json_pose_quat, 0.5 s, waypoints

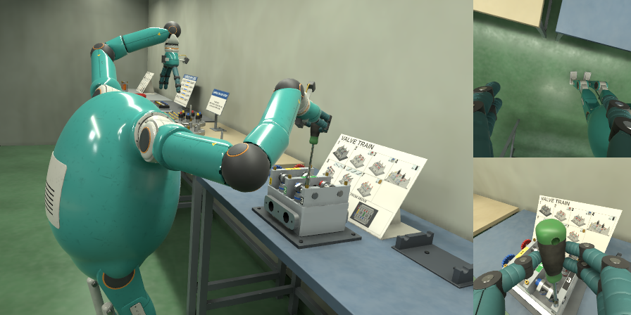R 445 -330 1225, 83 37 -43, 41 -91 0, 25, tips 0 -21 144, 12 22 146, -12 20 146. L 337 430 1255, 0 0 -100, 0 -100 0, 126, tips 0 75 145, 12 -74 147, -12 -74 147. Base. Camera -417 -1158 1400, 56 79 -24, 82 -56 7
{"right": {"position": [0.445, -0.330, 1.225], "rotation": [0.110, -0.826, -0.177, -0.523], "gripper": 0.025, "thumb": [0.000, -0.021, 0.144], "index": [0.012, 0.022, 0.146], "middle": [-0.012, 0.020, 0.146]}, "left": {"position": [0.337, 0.430, 1.255], "rotation": [0.001, 1.000, 0.000, 0.001], "gripper": 0.126, "thumb": [0.000, 0.075, 0.145], "index": [0.012, -0.074, 0.147], "middle": [-0.012, -0.074, 0.147]}, "base": [0.000, 0.000, 0.000]}

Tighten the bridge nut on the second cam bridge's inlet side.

{"right": {"position": [0.446, -0.332, 1.225], "rotation": [0.024, -0.844, -0.045, -0.534], "gripper": 0.010, "thumb": [0.000, 0.005, 0.132], "index": [0.012, 0.000, 0.138], "middle": [-0.012, -0.002, 0.137]}}
